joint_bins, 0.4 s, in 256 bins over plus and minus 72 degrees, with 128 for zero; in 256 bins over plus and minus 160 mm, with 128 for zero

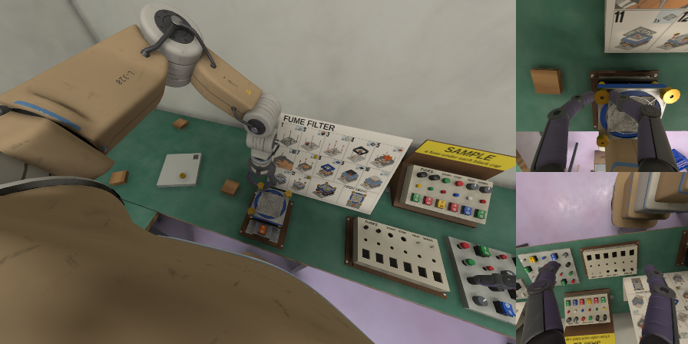R joints 146 60 -128 135 -81 26 69, 271 -365 312, 0 0 -100, 0 100 0, 126, tips 0 -74 146, 0 74 147. L joints 98 14 -128 98 -53 3 -86, 370 177 99, 0 1 -100, 20 -98 -1, 17, tips 0 17 145, 0 -16 146. Torso joints 587. Base. Head 28 55. Camera 80 33 646, 50 27 -82, 47 -88 0

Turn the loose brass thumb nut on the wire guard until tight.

128 128 128 128 128 128 128 255 128 128 128 128 128 128 130 127 125 128 131 130 38 4 128 134 131 128 118 134 128 128 128 128 128 128
